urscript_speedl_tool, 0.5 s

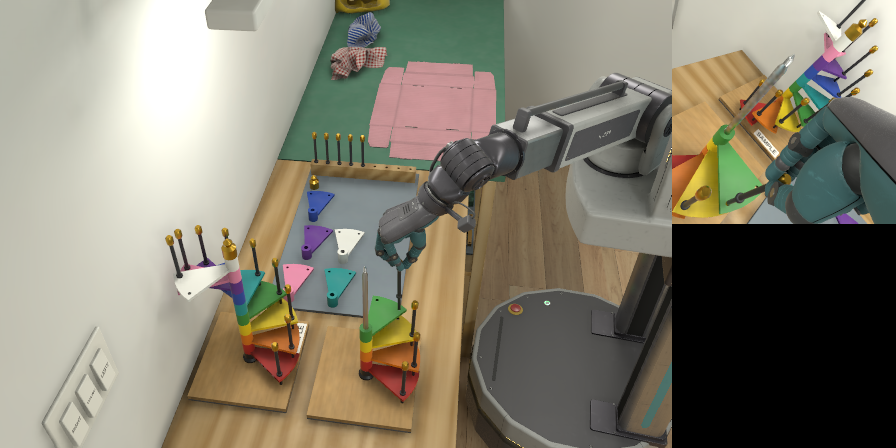R 83 883 870, 2 100 0, -100 2 -7, 1, tips 15 39 122, 23 49 119, 6 60 123, -8 29 64, -17 31 57. Base. Camera 1966, -3 67 74, 100 4 0

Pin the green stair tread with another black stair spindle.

speedl(in_tool([-0.001, 0.001, 0.011, 0.00, 0.00, 0.00]), a=5)
rq_move(255)
set_thumb([0.000, 0.000, 0.000])
set_index([0.000, 0.000, 0.000])
set_middle([0.000, 0.000, 0.000])
set_ring([0.000, 0.000, 0.000])
set_little([0.000, 0.000, 0.000])
set_base([0.000, 0.000, 0.000])
